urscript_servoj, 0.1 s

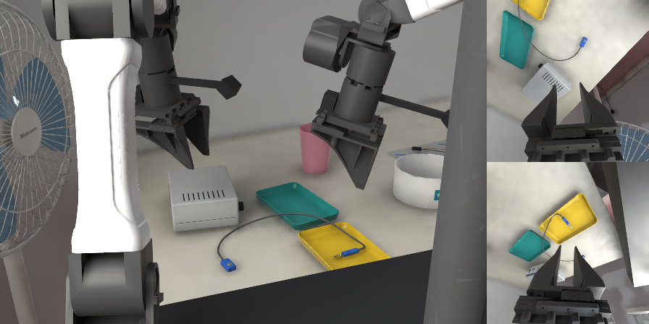R joints 43 5 110 51 85 -9, 280 -85 924, 12 22 -97, -80 60 4, 24. L joints 16 19 88 66 84 60, 396 146 952, 8 -13 -99, -69 71 -15, 43. Camera -364 286 1257, 89 -25 -38, -28 -96 -3
servoj([0.7527, 0.0923, 1.9213, 0.8867, 1.4913, -0.1614]) # right
rq_move(172) # right
servoj([0.2777, 0.3387, 1.5370, 1.1514, 1.4677, 1.0534]) # left
rq_move(109) # left

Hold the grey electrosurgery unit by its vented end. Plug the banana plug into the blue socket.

servoj([0.7425, 0.0811, 1.9882, 0.8020, 1.4484, -0.2979]) # right
servoj([0.2596, 0.3586, 1.5559, 1.0896, 1.4571, 1.1638]) # left
